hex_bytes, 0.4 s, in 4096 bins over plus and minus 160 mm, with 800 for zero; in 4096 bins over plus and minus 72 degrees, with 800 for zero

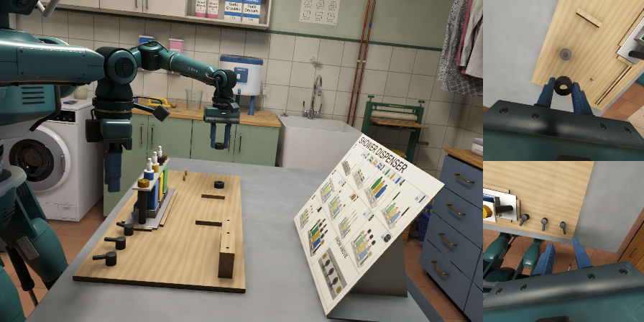R -216 243 671, 0 100 -1, 44 -1 -90, 35. L -45 279 1220, 1 100 0, -97 1 -24, 32. Base. Camera 426, 3 26 97, 99 -10 0

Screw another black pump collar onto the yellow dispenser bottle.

800800800800800800AF69959B34D67FF7F855EFFF800800800
